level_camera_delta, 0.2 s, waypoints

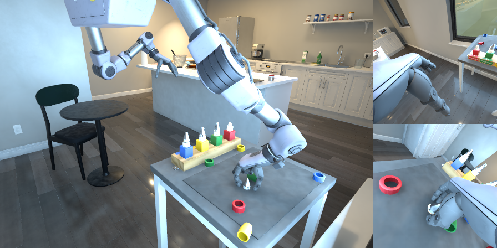R 217 478 631, 0 100 0, -85 0 52, 39, tips 15 20 124, 23 74 126, 5 74 126, -11 40 66, -27 38 59. L -117 201 1298, 9 95 -31, -98 3 -19, 96, tips 15 12 123, 26 -105 124, 5 -106 125, -16 -106 122, -40 -102 103. Base. Camera 1347, 0 37 93, 100 -1 0

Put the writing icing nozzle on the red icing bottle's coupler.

R500500500500500500493t500504500i499494499m500494499r500500500l500500500 B500500500
